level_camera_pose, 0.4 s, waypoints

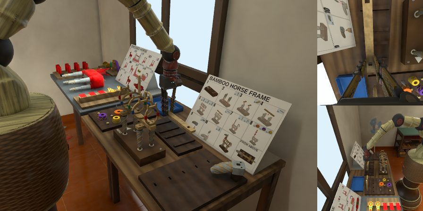R 61 496 1037, 0 100 0, -87 0 -49, 25. Base. Camera 1320, 1 42 91, 100 -2 0
R515624509500600500413500451025 B500500500

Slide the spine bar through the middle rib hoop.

R498591499500600499415499448000
